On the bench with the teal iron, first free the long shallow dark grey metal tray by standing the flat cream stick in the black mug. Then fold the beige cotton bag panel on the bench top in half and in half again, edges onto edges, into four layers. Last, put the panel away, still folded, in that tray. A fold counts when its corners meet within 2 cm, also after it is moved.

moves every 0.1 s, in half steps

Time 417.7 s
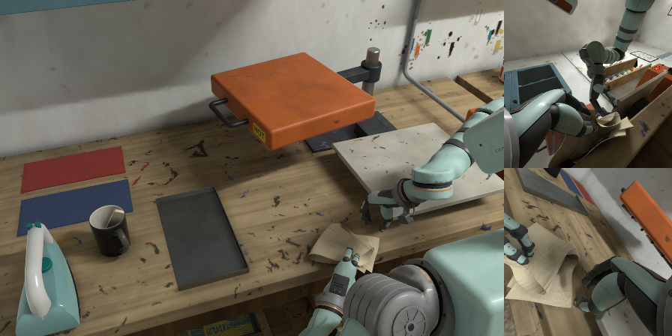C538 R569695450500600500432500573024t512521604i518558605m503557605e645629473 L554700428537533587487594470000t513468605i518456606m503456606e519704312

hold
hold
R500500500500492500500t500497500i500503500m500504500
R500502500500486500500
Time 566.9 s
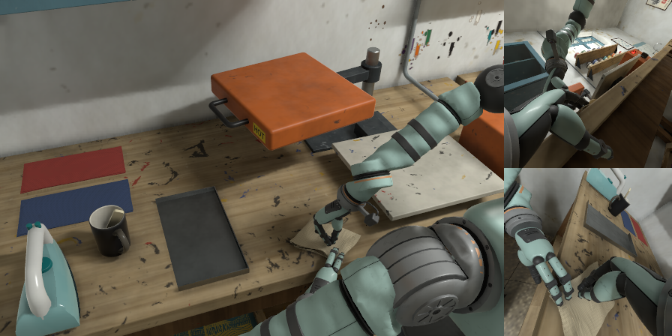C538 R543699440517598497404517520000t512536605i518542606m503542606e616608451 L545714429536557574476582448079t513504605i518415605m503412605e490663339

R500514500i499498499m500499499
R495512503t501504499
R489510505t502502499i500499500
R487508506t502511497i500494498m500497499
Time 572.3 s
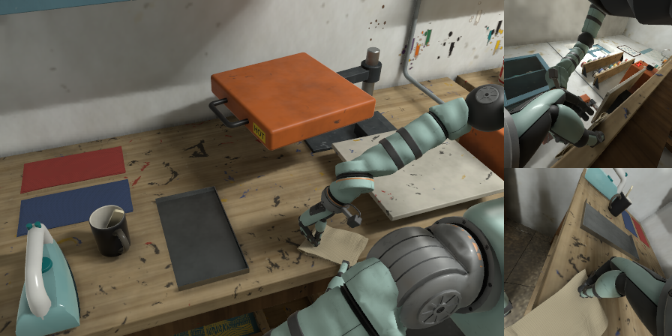C538 R534701442517598496404518520000t510539605i517540605m503542606e613617449 L550706419538549578479587455028t513482605i518441606m503442605e490661331

R486496504 L507498503t500495500i500505500m500504500
R489502505t503501500i501501500m501500499 L513496513t500499500m500501500
R492506502t505516494i500490496m501494497 L521496527t500496499i500505499m500504500
R498506501 L523498533t500498500i500501500m500501500
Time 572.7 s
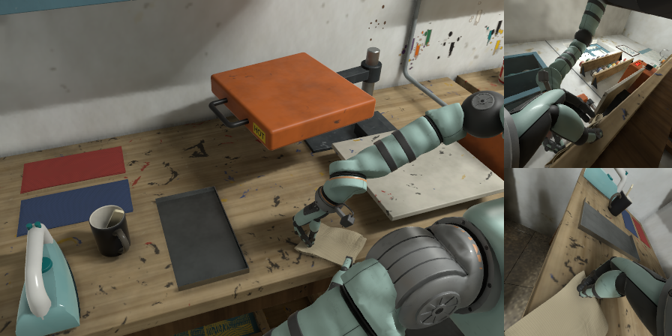C538 R532702443517598496404518520000t512540605i521539605m503542606e611619447 L553706423538550578479587455020t513477605i518446605m503445605e491663333

R502506499 L521498534t500499500
R502504499m501493497 L517496527
Rm501494497 L511496519i500499500
R503500498 L507496512
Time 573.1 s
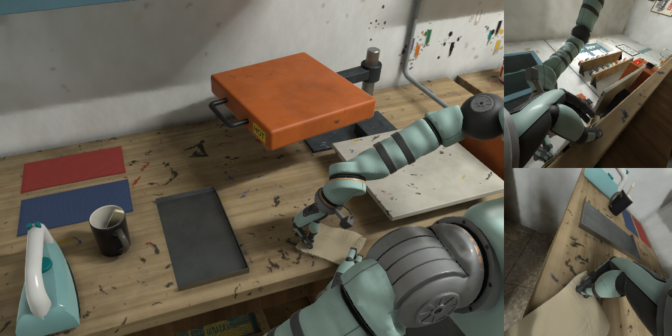C538 R531703443517598496404518520000t512541604i521537604m504541605e611620446 L556706428538550578479587455020t513477605i518445606m503444605e493667337

L503494505
L503488501
L503482498
L502482499
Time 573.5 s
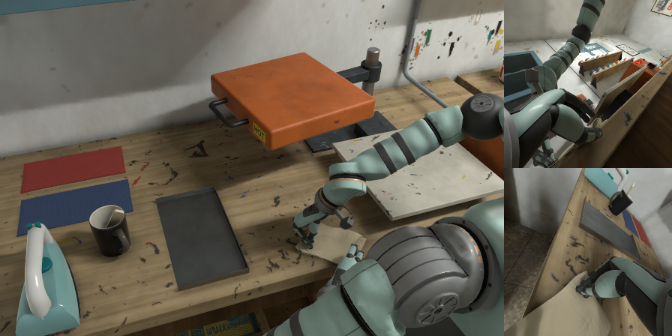C538 R532704443517598497404518520000t512541604i521537604m504541605e611620446 L556704429538550578479587455020t513477605i518444606m503444605e493666336

L502482499e494492501
L502484499e492492502
L502486499
hold
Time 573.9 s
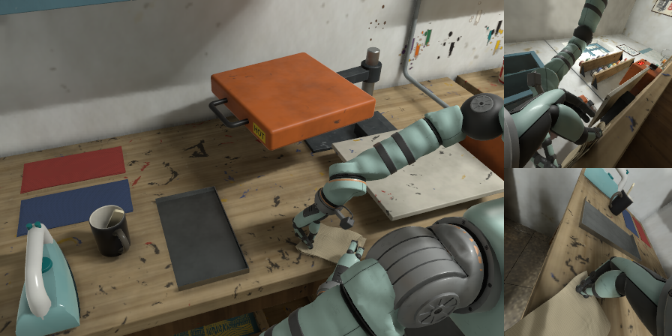C538 R531704443517598497404518520000t512541604i521537604m504540605e611620446 L556701429538550578479587455020t513477605i518444606m503444605e492665336

L502496499
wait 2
L503504501
L504512500
L503516498
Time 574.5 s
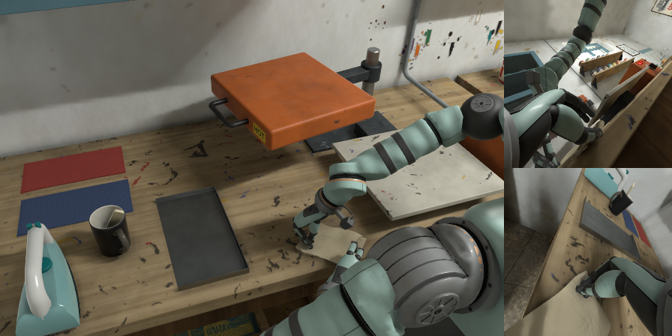C538 R532704443517598497404518520000t512541604i521537604m504540605e611620447 L556703429538550578479587455020t513477605i518444606m503444605e492666337

L500514500
L497510502
L496504505
L496498505
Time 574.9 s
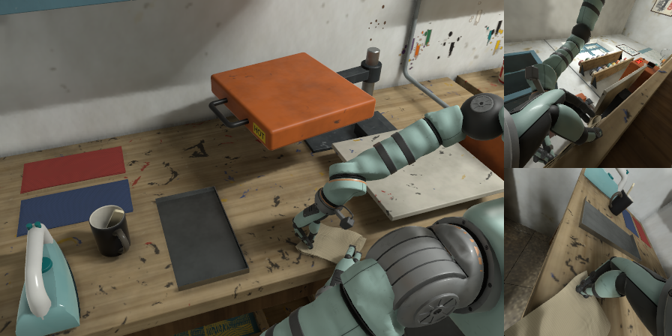C538 R532704443517598497404518520000t512541604i521537604m504540605e611620446 L555706430538550578479587455020t513477605i518444606m503444605e493666338

L498492504
L500484500
L502480499
L502480499
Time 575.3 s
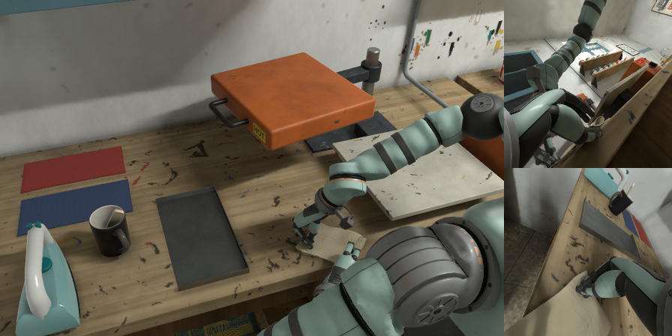C538 R532704443517598497404518520000t512541604i521537604m504540605e611620446 L554703430538550578479586455020t513477605i518444606m503444605e492665338

L500482500
L498488501
L497492502501500502500
L493494504
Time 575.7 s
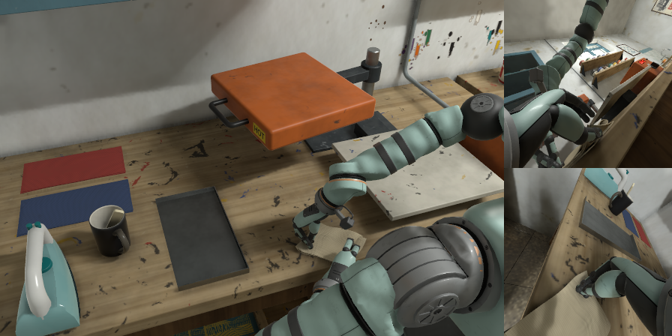C538 R532704443517598497404518520000t512541604i521537604m504540605e611620446 L553701431538550578478587455020t513477605i518444606m503444605e491664337

L491496505
L491496505
L490496504
hold
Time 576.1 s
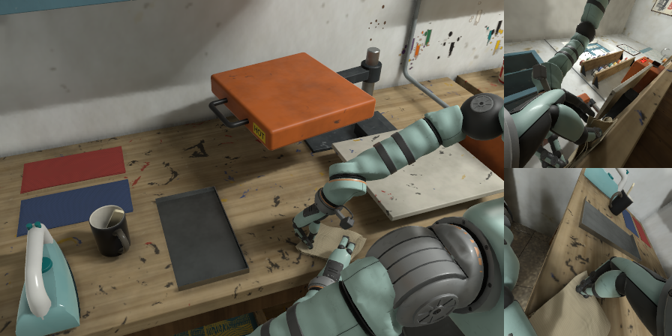C538 R532704443517598497404518520000t512541604i521537604m504540605e611620447 L551701432538550578478587455020t513477605i518444606m503444605e490663338

L500498500
hold
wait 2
Lt500496500i500504500m500503500
Lt500494500i500506500m500505500
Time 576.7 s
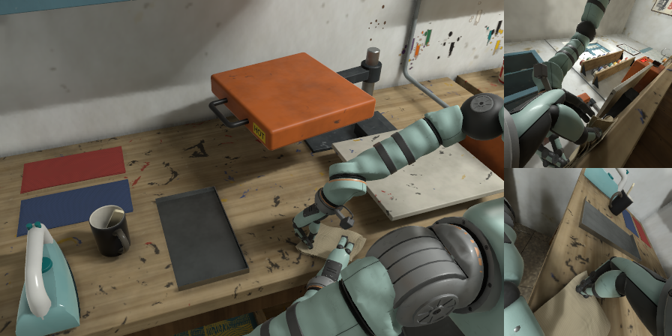C538 R532704443517598497404518520000t512541604i521537604m504540605e611620447 L551701432538550578478587455020t513477605i518444606m503444605e490663338

Lt500494500i500506500m500505500
Lt500494500i500506500m500506500
Lt500494500i500506500m500506500
Lt500494500i500506500m500506500
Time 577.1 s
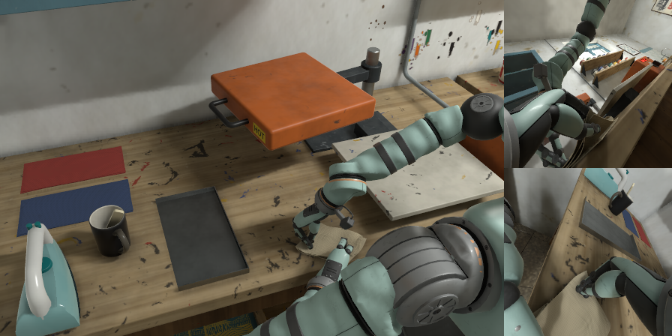C538 R532704443517598497404518520000t512541604i521537604m504540605e611620447 L551701432538550578478587455005t513469605i518452606m503452606e490663338

Lt500494499i500507499m500506499
Lt500493499i500507498m500506499
L502498499t500492499i500507498m500506499
L501500497t500496499i500505499m500506500
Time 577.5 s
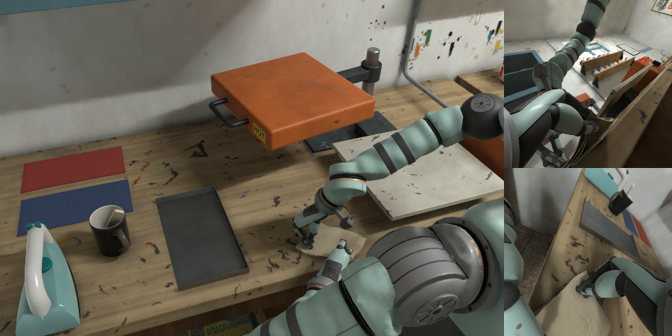C538 R532704443517598497404518520000t512541604i521537604m504540605e611620447 L551701432538550578478587455000t513468606i519456606m503456606e490663338

Lt500493498i499504499m501503499
Lt500487496i498508497m501505497
L503498498t500483496i498508497m501505497
L502500496
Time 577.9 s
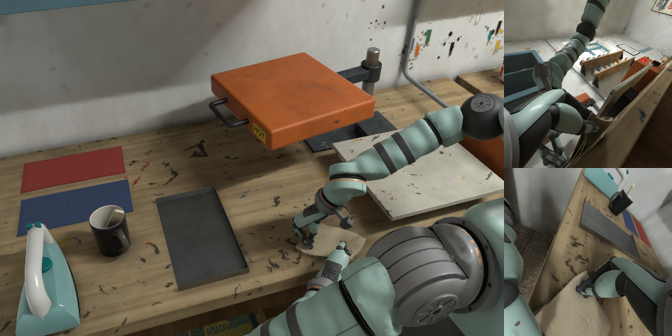C538 R532704443517598497404518520000t512541604i521537604m504540605e611620447 L550701432538550578478587455000t513468606i518456606m503457607e490663338

hold
Lt501485495i500511496m500508496
L502500499t501485495
hold
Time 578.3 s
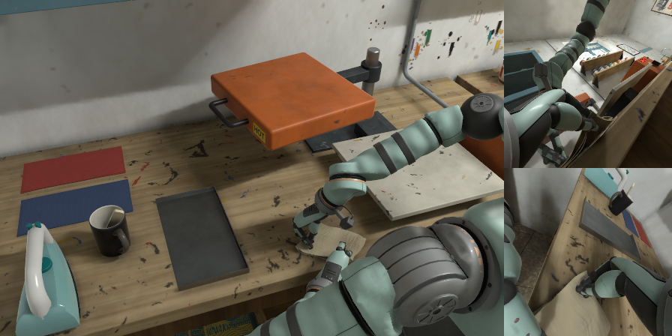C538 R532704443517598497404518520000t512541604i521537604m504540605e611620447 L550702432538550578478587455000t513467606i519456606m502456607e490663338

hold
Lt500484495i497511496
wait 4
L503496498505500511500
L503498498511500522500
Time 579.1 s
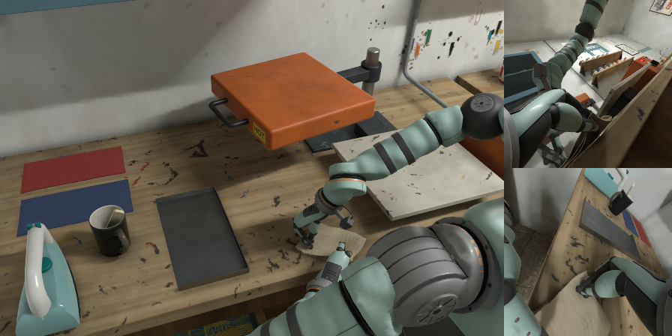C538 R532704443517598497404518520000t512541604i521537604m504540605e611620447 L550702432536550579475586456000t513467606i518456606m502457607e490663338

L502498499513500525500
L500498500512500528500m502507497
L500500500512500528500
L498500501512500523500
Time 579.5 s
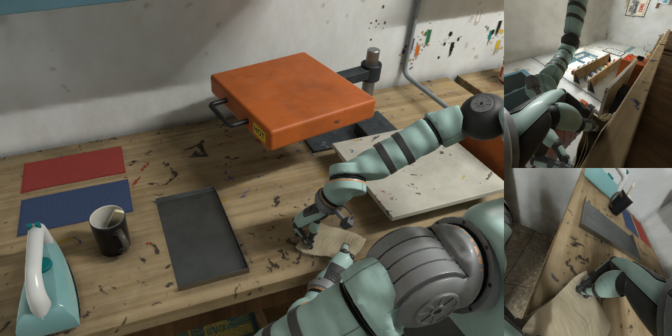C538 R532704443517598497404518520000t512541604i521537604m504540605e611620447 L550702432526548584458583465000t513467606i518456606m503457607e491664337

L497500502508500516500
L494502501505500511500
L494502501
L497502502
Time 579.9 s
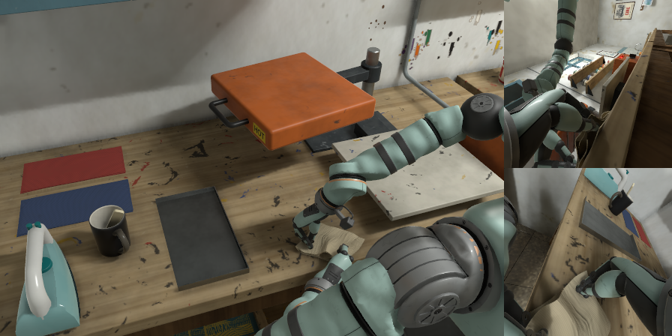C538 R532704443517598497404518520000t512541604i521537604m504540605e611620446 L548703433522547586450581468000t513467606i518456606m504457607e491663337

L498502501
hold
L500502500
hold
hold
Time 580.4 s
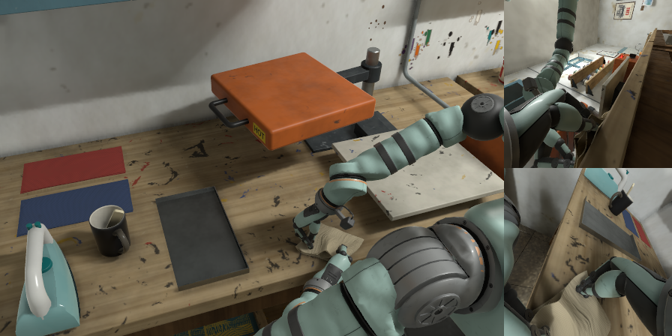C538 R532704443517598497404517520000t512541604i521537604m504541605e611620446 L548703433522547586450581469000t513467606i518456606m504457607e490663337

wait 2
R502494499
R502490499
R502484499
R502478499
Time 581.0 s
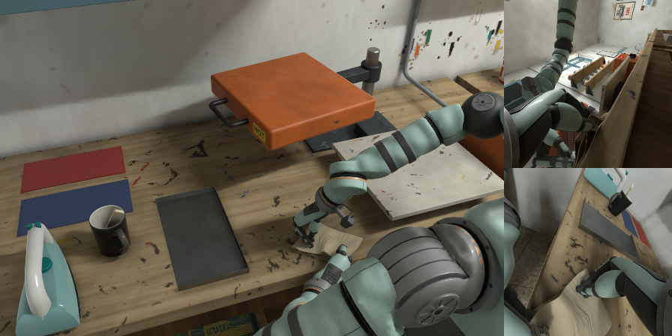C538 R532702443517598497404517520000t512541604i521537604m504541605e611619447 L548703433522547586450581469000t513467606i518456606m504457607e490663337

R504472500
R508470498
R513472494
R516476492t500497501i497504502m500501500
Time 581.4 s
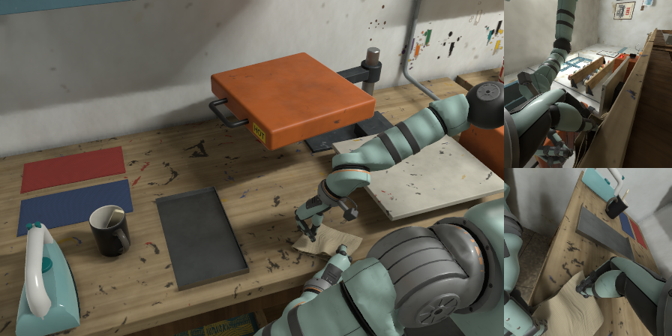C538 R533696442517598497404517520000t512541604i521537604m504541605e613614448 L548703433522547586450581469000t513467606i518456606m504457607e490663337

R511486495t500496501
Rt501496500
Rt501497500
Rt501497500i500501501
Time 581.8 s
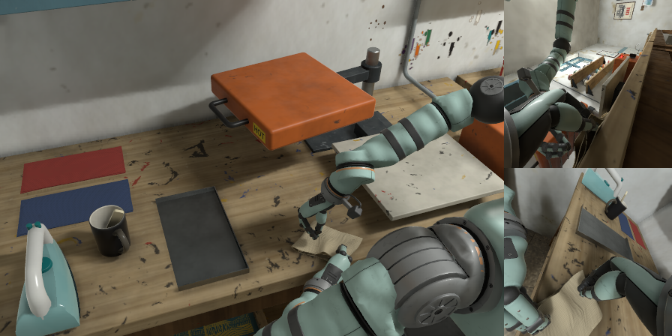C538 R534695442517598497404517520000t511539604i518541605m503543606e613612449 L548703433522547586450581469000t513467606i518456606m504457607e490663337

Rt501500499i501500500m500499499
hold
Rt501499500i501501501m499499500
hold
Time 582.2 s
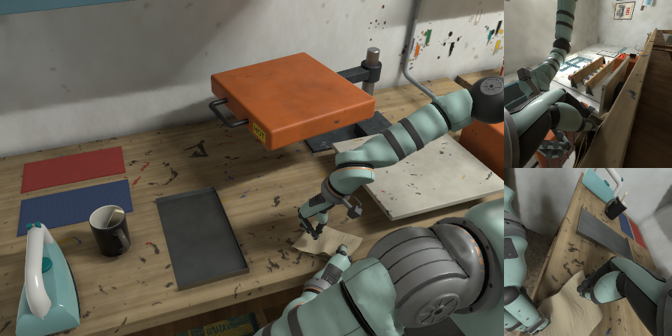C538 R534695442517598496404518520000t511538603i519539605m503543606e613612449 L548703433522547586450581469000t513467606i518456606m504457607e490663337

Rt501500500
Rt500501499i500501500
Rm500499499
R503498498
R514498492
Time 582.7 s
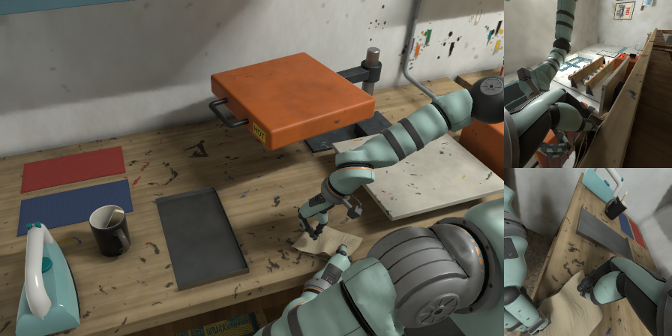C538 R534695442517598496404517520000t510539603i519541605m502542606e613612449 L548703433522547586450581469000t513467606i518456606m504457607e490663337

R525500483i501500501
R528506481 L503502501
R525510483
R517514490t500499500i500501500
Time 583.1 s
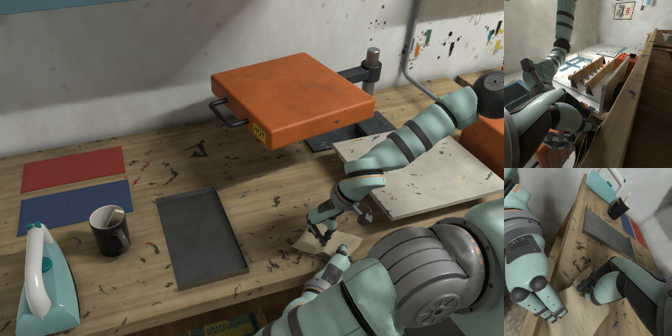C538 R539697438517599497403517520000t510539603i520540605m502542605e615610451 L548703433522547586450581469000t513467606i518456606m504457607e491663337

R513518494
R508518498t500500499
R503516498
R502514499t501507499i500498499m501497500
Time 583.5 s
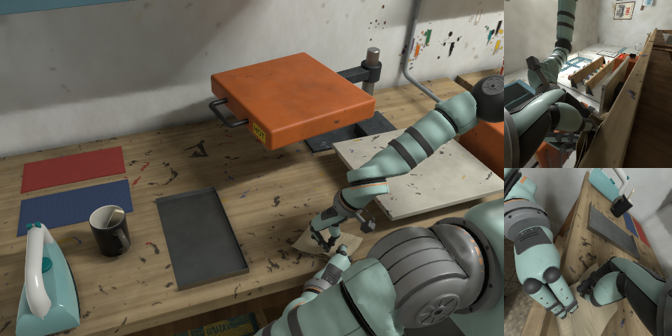C538 R541701437517598497404517520000t510538602i519539604m502542605e615613451 L548703433522547586450581469000t513467606i518456606m504457607e491663337

R500510500t502512498i499494498m501495499
R497506502t503515496i499493497m501494498
R491502505i498494497
R488498507t502513495
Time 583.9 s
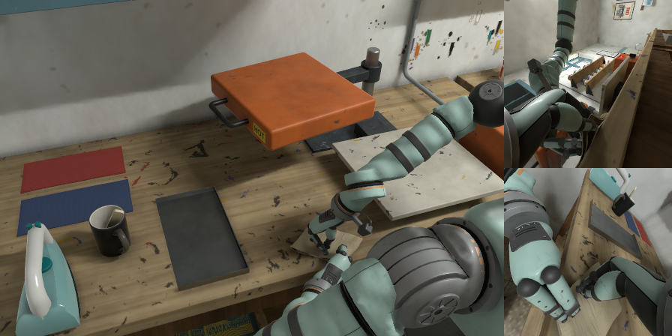C538 R540703438517598496404518520000t511542603i520537604m502541606e614615450 L548703433522547586450581469000t513467606i518456606m504457607e491663337

R484498508
R482498509t502511496
R483498510t502511496i496494497m502495497
R483498510
